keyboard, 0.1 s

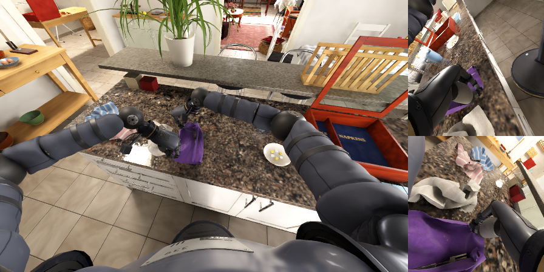R -116 510 468, -1 100 1, -91 -1 41, 0, tips 14 38 126, 23 45 124, 7 49 126, -10 43 56, -22 42 51. L -129 502 289, 1 100 0, -99 1 12, 0, tips 16 -41 123, 17 -54 124, 6 -45 63, -10 -43 56, -22 -42 51. Base. Head -6 52. Camera 545, 0 78 62, 100 0 0

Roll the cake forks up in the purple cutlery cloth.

R> d3 r2 w1 L> d3 r3 s1
